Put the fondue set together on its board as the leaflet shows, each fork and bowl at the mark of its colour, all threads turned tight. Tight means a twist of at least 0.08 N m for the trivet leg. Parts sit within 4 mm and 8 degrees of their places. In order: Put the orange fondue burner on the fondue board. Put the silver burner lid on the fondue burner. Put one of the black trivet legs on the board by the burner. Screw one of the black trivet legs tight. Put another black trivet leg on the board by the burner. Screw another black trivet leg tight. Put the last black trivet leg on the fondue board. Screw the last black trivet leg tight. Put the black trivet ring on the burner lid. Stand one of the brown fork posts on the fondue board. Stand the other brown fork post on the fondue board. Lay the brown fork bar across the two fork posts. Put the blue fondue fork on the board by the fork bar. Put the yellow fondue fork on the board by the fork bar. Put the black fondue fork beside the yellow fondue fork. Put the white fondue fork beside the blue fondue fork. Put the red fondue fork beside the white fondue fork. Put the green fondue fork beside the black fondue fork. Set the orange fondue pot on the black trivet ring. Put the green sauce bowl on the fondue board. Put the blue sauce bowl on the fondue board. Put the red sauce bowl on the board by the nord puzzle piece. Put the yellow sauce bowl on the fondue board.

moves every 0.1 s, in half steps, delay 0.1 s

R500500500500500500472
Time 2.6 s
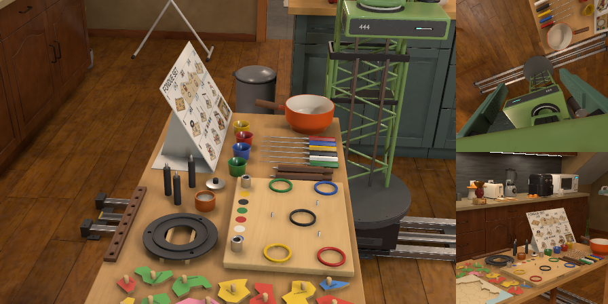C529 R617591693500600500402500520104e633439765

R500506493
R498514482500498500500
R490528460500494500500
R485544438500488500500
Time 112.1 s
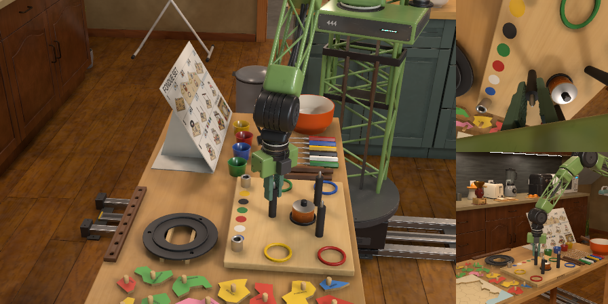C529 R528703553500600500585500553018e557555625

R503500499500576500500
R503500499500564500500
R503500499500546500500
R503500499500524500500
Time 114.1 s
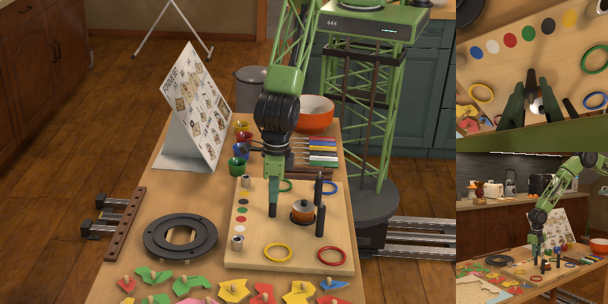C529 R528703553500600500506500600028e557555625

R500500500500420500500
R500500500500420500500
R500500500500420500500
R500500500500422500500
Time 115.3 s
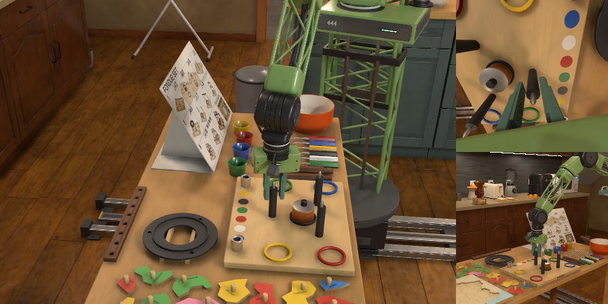C529 R528703553500600500402500481028e557555625

R500500500500420500500
R500500500500420500500
R500500500500420500500
R500500500500420500500
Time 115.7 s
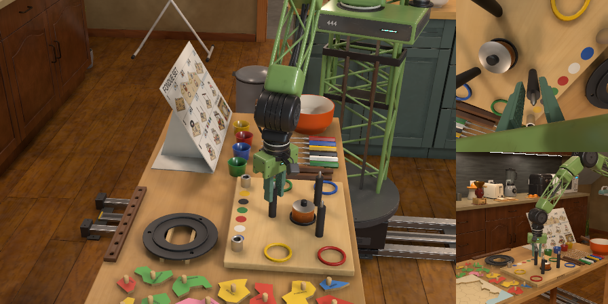C529 R528703553500600500430500428028e557555625

R500500500500420500500
R500500500500420500500
R500500500500424500500
R500500500500432500500
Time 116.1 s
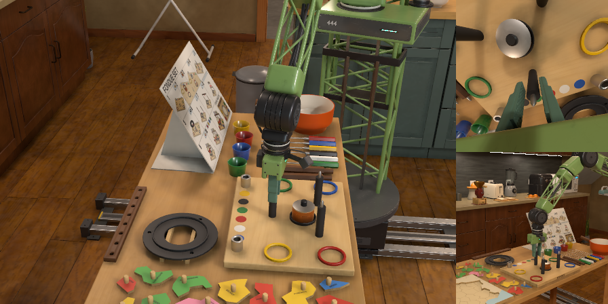C529 R528703553500600500484500401028e557555625

R500500500500452500485
R500500500500492500500
R500500500500530500500
R499500502500558500500
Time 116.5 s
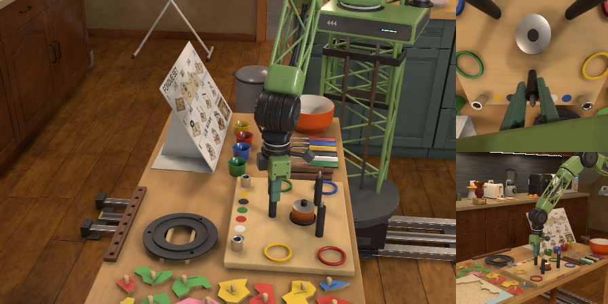C529 R528703553500600500518500402021e557555625

R499500502500574500500
R499500502500582500491
R499500502500582500500
R501500503500582500500
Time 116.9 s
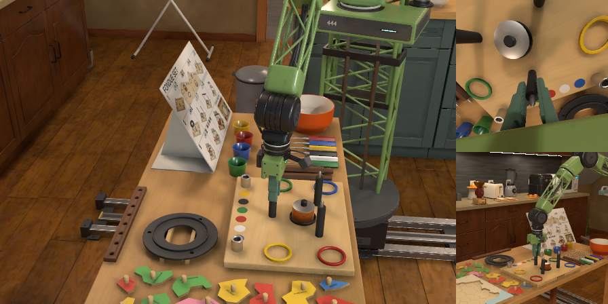C529 R528703552500600500466500406019e557555625

R500500504500582500500
R500500504500582500500
R500500504500582500500
R501500506500582500500
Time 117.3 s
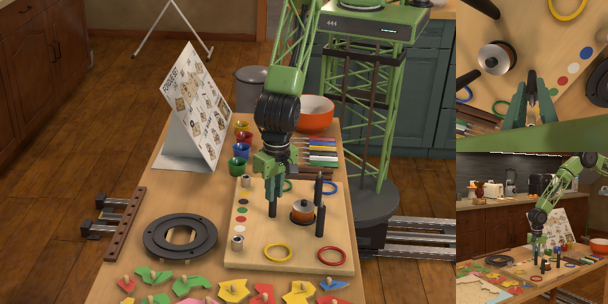C529 R528703552500600500419500442018e557555625

R501500506500582500500
R501500506500582500500
R501500506500582500500
R501500506500582500500
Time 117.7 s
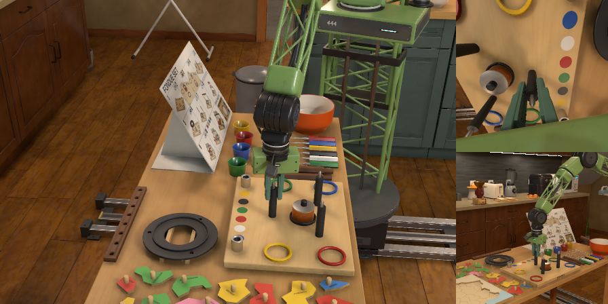C529 R528703552500600500400500499018e557555625

R503500507500582500500
R503498507500582500500
R503498507500582500500
R504498505500582500500
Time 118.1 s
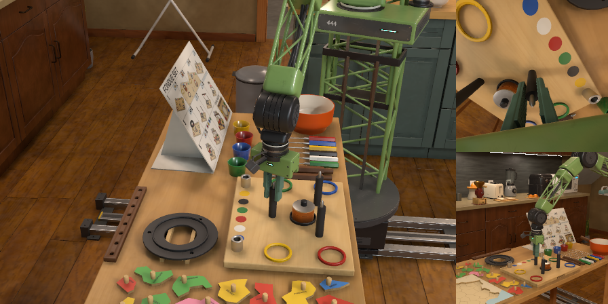C529 R528703552500600500417500556018e557555625

R504498505500582500500
R504498505500582500500
R505498503500582500500
R505498503500582500500
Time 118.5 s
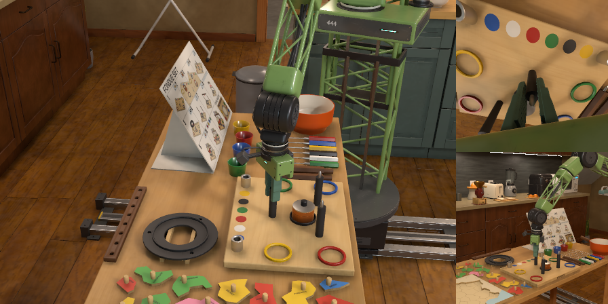C529 R528703552500600500465500594018e557555625

R505498503500582500500
R506498502500582500500
R506498502500582500500
R504498500500582500500
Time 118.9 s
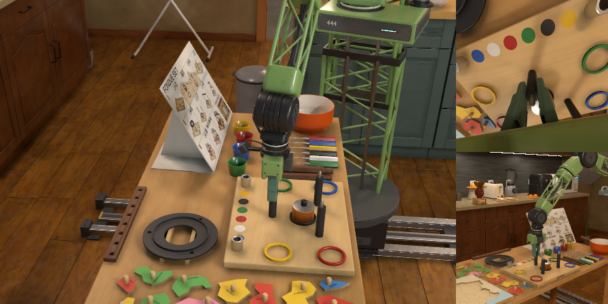C529 R528703553500600500517500598018e557555625

R504498500500582500500
R506498499500582500500
R506498499500582500500
R506498499500580500500
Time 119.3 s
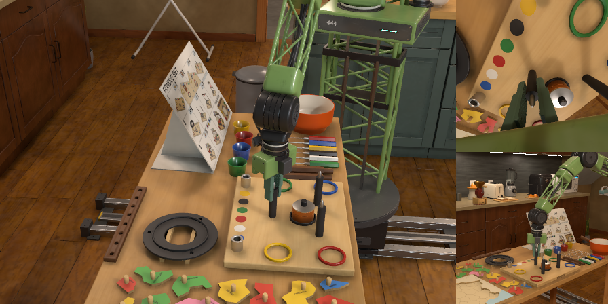C529 R528703553500600500576500565018e557555625

R504498498500580500500
R504498498500578500500
R504498498500570500500
R504498498500550500500
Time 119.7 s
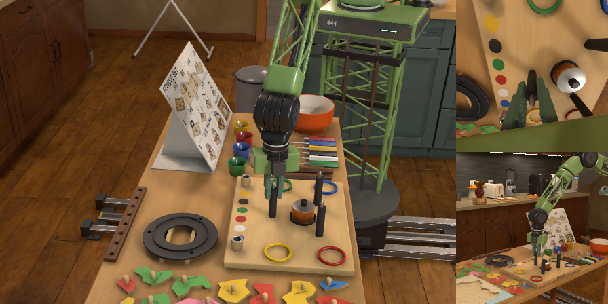C529 R528703553500600500599500512018e557555625

R502498497500524500500
R502498497500508500500
hold
hold
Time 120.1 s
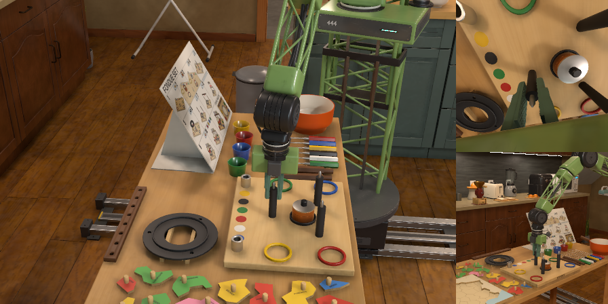C529 R528703553500600500599500489018e557555625

R500500500
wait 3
R501500498500484500510
R502498497500464500509
R501498498500444500500
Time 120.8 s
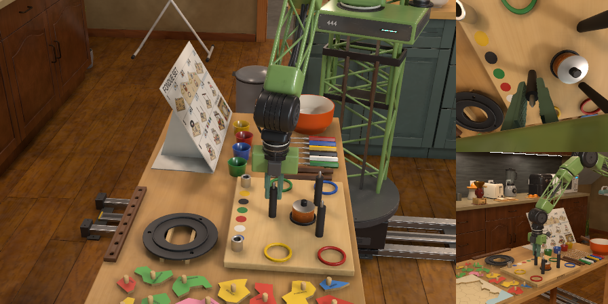C529 R528703553500600500600500493020e557555625

R500500500500428500500
R500500500500422500500
R500500500500420500500
R500500500500420500500
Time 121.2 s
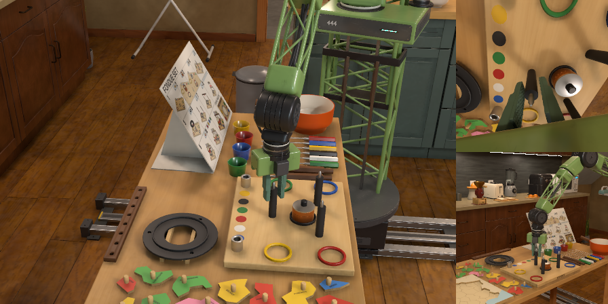C529 R528703553500600500591500542028e557555625

R500500500500420500500
R500500500500420500500
R500500500500420500500
R500500500501420498500
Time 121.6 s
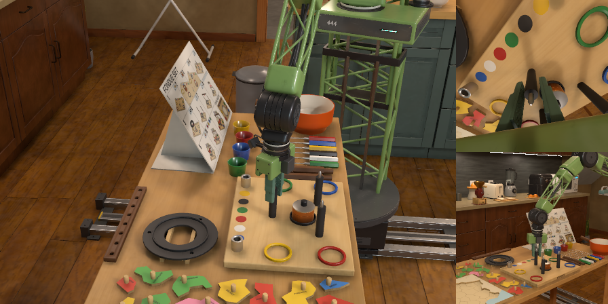C529 R528703553500600500550500587028e557555625

R500500500501420498500
R499500502500420500500
R499500502500420500500
R500500500500420500500
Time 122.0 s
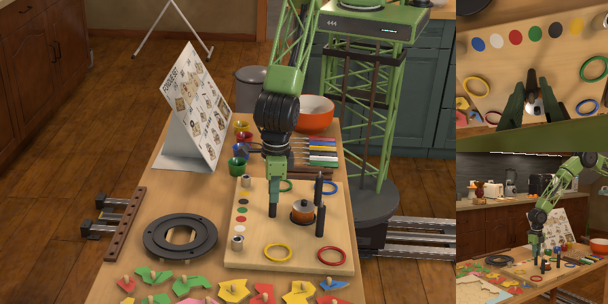C529 R528703553500600500491500600028e557555625

R500500500500420500500
R502500501500420500500
R500500500500420500500
R500500500500420500500
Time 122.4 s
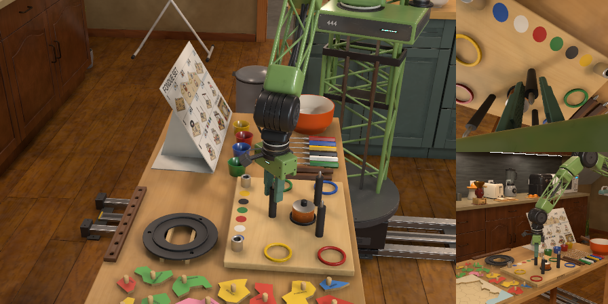C529 R528703553500600500436500577028e557555625

R500500500500420500500
R500500500500420500500
R500500500500420500500
R500500500500420500500
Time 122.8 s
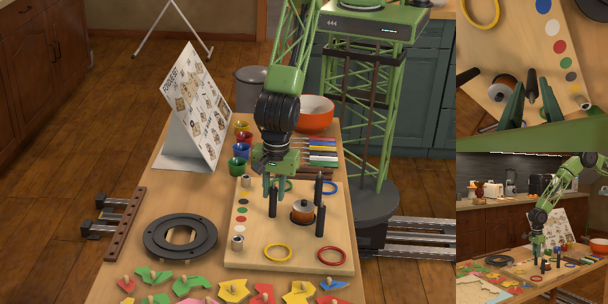C529 R528703553500600500403500526028e557555625

R500500500500420500500
R500500500500422500500
R500500500500422500500
R500500500500420500500
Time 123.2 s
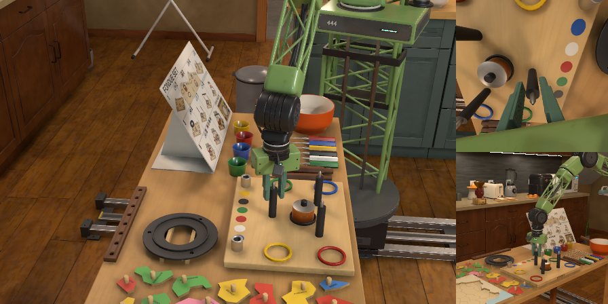C529 R528703553500600500406500467028e557555625

R500500500500420500500
R500500500500420500500
R500500500500420500500
R500500500500420500500
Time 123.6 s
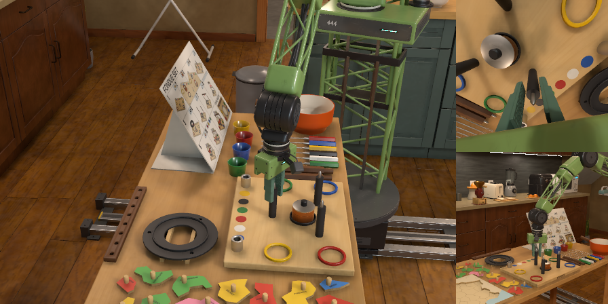C529 R528703553500600500442500419028e557555625

R500500500500420500500
R500500500500422500500
R500500500500432500500
R500500500500452500485
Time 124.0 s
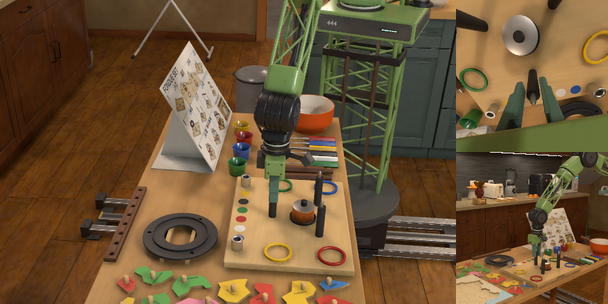C529 R528703553500600500498500400028e557555625

R500500500500492500500
R500500500500530500500
R500500500500558500500
R499498502500576500500
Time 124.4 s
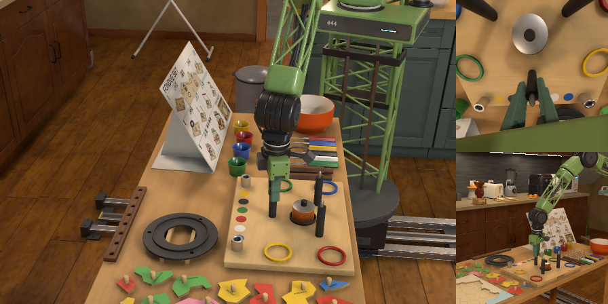C529 R528703553500600500508500400019e557555625

R499498502500582500500
R499498502500582500491
R499498502500582500500
R501498503500582500500
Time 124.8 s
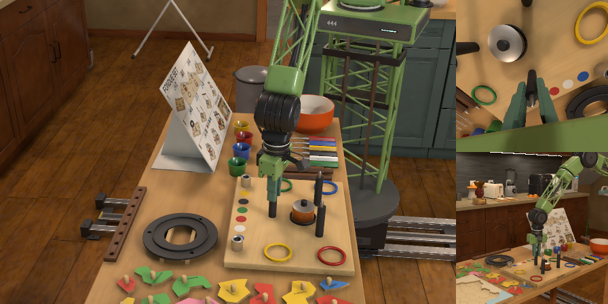C529 R528703552500600500452500412019e557555625

R501498503500582500500
R500498504500582500500
R500498504500582500500
R500498504500582500500
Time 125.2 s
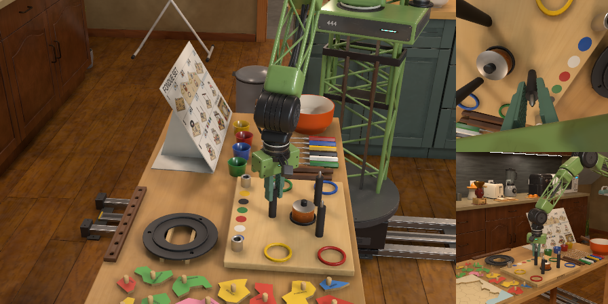C529 R528703552500600500411500455019e557555625

R501498506500582500500
R501498506500582500500
R501498506500582500500
R502498504500582500500
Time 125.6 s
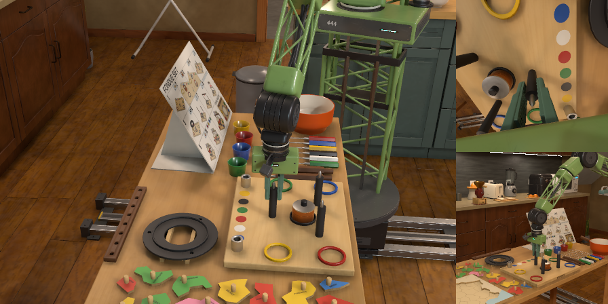C529 R528703552500600500401500514019e557555625

R502498504500582500500
R502498504500582500500
R502498504500582500500
R502498504500582500500
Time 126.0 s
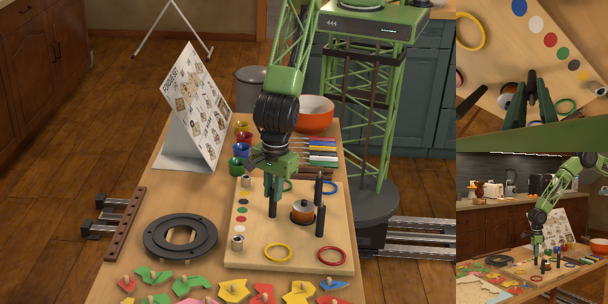C529 R528704552500600500427500568019e557555625

R504498505500582500500
R505498503500582500500
R505498503500582500500
R503498502500582500500
